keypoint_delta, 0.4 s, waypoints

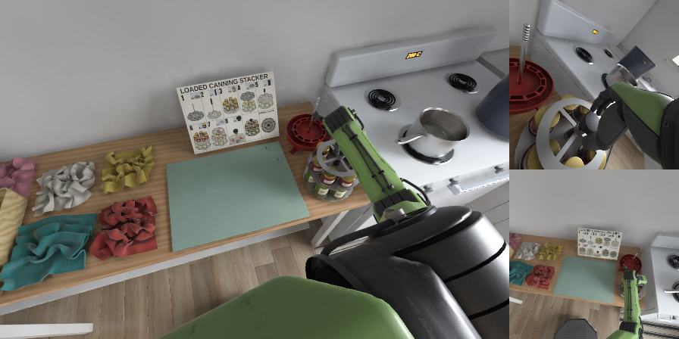R 320 658 517, 6 100 -5, 83 -2 56, 50, tips 16 14 124, 24 79 125, 6 80 125, -10 40 65. Base. Head -25 57. Camera 887, 0 84 54, 100 0 0

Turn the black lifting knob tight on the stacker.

R480504506567493482511492498t499507500i500491500m500491500r500500500 B500500500 E503497
